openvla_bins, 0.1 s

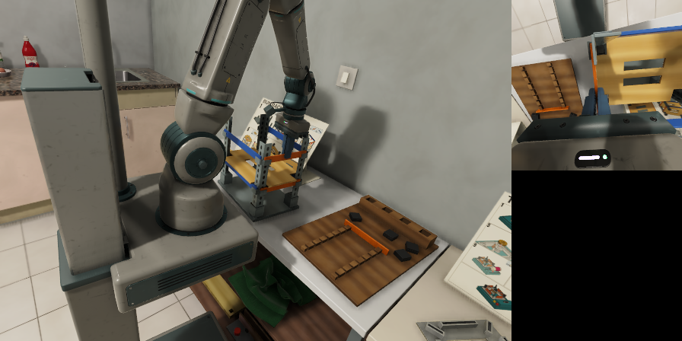R 98 -54 906, -11 88 46, -53 -45 72, 4. Base. Camera 604, 11 -88 -47

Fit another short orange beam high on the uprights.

128 128 128 128 128 127 46 128 128 128
